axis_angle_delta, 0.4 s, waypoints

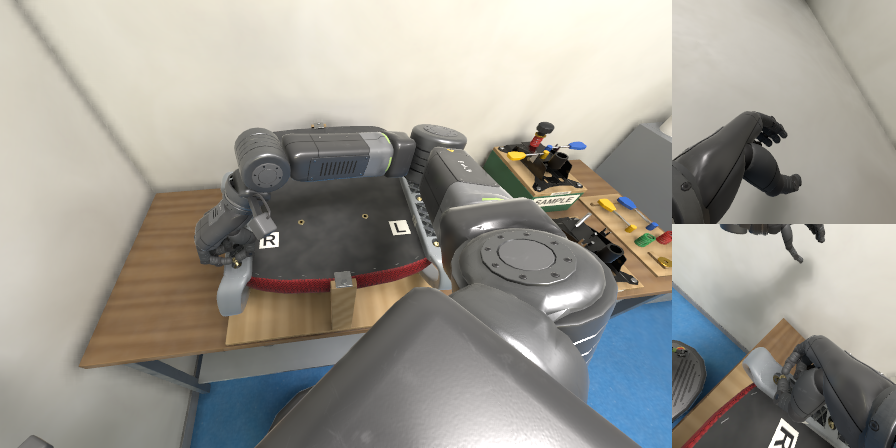R 374 -94 279, -3 -3 -100, 43 90 -4, 0, tips 17 35 106, 18 56 109, 6 44 68, -10 42 60, -22 40 55. L 446 278 352, 95 -8 -29, -30 -23 -93, 60, tips 15 -9 124, 21 -84 125, 4 -84 125, -13 -85 121, -28 -87 109. Base. Head -43 50. Camera 49 -53 710, 47 -44 -77, -68 -73 0

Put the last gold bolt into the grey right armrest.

right position: 0.0 0.0 -0.5; thumb: 0.0 0.3 -0.1; index: 0.0 -0.3 -0.1; middle: 0.0 0.0 0.0; ring: 0.0 0.0 0.0; little: 0.0 0.0 0.0
left position: 0.0 0.0 0.0; rotation: 0.90 -0.42 0.06 0.1; gripper: 6.0; thumb: 0.1 -0.1 0.0; index: 0.0 0.0 0.0; middle: 0.0 -0.1 -0.1
base: 0.0 0.0 0.0
